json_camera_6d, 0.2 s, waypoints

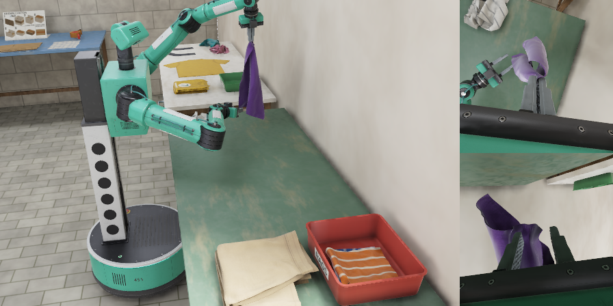R 38 -230 2311, 52 -20 83, -85 -20 49, 40. L 103 -563 2170, 2 73 68, 96 -20 18, 2. Base. Camera 968, -3 -89 -45
{"right": {"position": [0.038, -0.230, 2.311], "rotation": [-0.074, 0.959, 0.272, -0.850, -0.204, 0.486], "gripper": 0.040}, "left": {"position": [0.103, -0.563, 2.170], "rotation": [-0.270, -0.649, 0.712, 0.962, -0.201, 0.183], "gripper": 0.002}, "base": [0.000, 0.000, 0.000]}

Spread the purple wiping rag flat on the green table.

{"right": {"position": [0.046, -0.233, 2.326], "rotation": [-0.073, 0.960, 0.271, -0.850, -0.203, 0.487], "gripper": 0.036}, "left": {"position": [0.103, -0.563, 2.170], "rotation": [-0.272, -0.648, 0.711, 0.962, -0.201, 0.184], "gripper": 0.000}, "base": [0.000, 0.000, 0.000]}
